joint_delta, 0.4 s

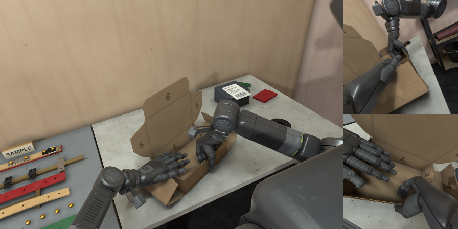R joints 40 13 -45 92 27 -92 44, 471 -36 21, -30 8 -95, 95 8 -30, 20, tips 15 29 123, 23 64 124, 6 63 123, -10 41 63, -21 40 57. L joints 39 41 -54 83 111 -47 -63, 464 107 4, 0 -42 -91, -34 86 -39, 28, tips 56 -104 74, 27 -140 101, 4 -153 102, -18 -145 97, -41 -128 78. Torso joints 311. Base. Camera -41 252 658, 77 -27 -58, -40 -91 -10

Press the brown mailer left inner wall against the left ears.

R489536499555514532447480t504536485i498485496m499485495r500501496l500502497 L496499499497499501496502t501502502i501497496m500499500r500500500l499499497 B500500500
